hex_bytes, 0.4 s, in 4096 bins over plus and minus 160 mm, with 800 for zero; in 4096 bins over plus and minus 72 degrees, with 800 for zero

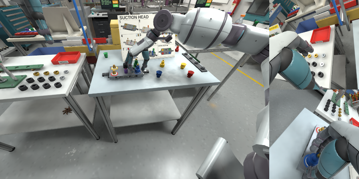R 18 322 500, 0 100 0, -99 0 -13, 41, tips 21 27 153, 34 89 154, 9 89 154. L -333 114 410, 0 100 0, 62 0 -78, 119, tips 22 14 152, 30 -130 154, 6 -130 154. Base. Camera 379, 0 71 71, 100 0 0

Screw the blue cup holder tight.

800800800800800800C137FF84E7FF8007A08008007AE801800800800800800800000800800800800800800800800800800800800
